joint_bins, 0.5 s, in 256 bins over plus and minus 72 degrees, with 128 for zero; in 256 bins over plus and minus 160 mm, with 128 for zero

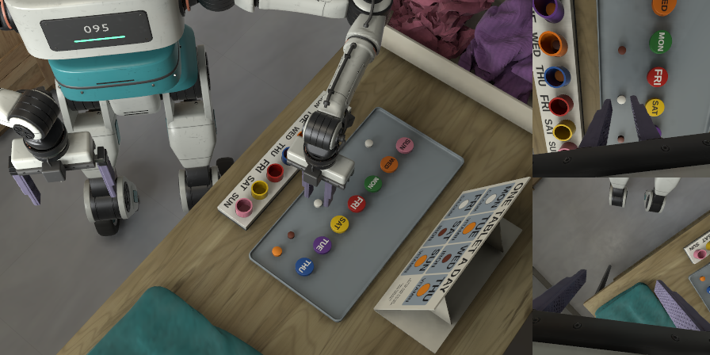R joints 120 17 -97 79 -62 98 -117, 465 -57 282, 0 0 -100, 0 100 0, 128. L joints 73 78 -77 108 85 -87 -6, 402 408 44, 0 0 -100, 58 81 0, 35. Torso joints 316. Base. Camera 1179 257 1562, -48 3 -88, 11 99 -3

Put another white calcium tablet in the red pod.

128 128 128 128 128 128 128 255 125 127 127 127 126 132 128 69 128 128 128 128
